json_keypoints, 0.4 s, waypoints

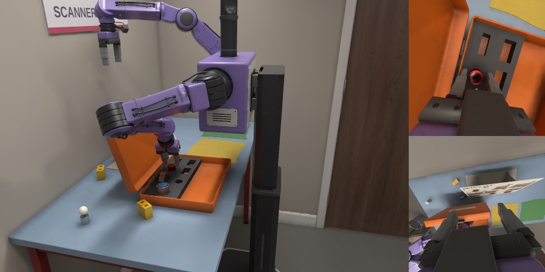R 581 -83 1295, 0 0 -100, 0 -100 0, 94. L 304 5 868, 3 -37 -93, -100 -7 0, 45. Base. Camera -137 1129 1453, 23 -90 -36, -97 -24 -2
{"right": {"points": [581.5, -83.2, 1415.5, 581.4, -26.2, 1295.5, 581.4, -140.2, 1295.5]}, "left": {"points": [300.4, 49.6, 979.0, 271.4, 2.7, 867.7, 335.8, 7.4, 867.6]}, "base": [0.0, 0.0, 0.000]}

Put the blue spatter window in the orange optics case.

{"right": {"points": [581.1, -83.4, 1415.7, 581.0, -26.4, 1295.6, 581.1, -140.4, 1295.7]}, "left": {"points": [306.0, 105.1, 1043.0, 273.6, 59.2, 931.8, 340.5, 61.2, 931.6]}}
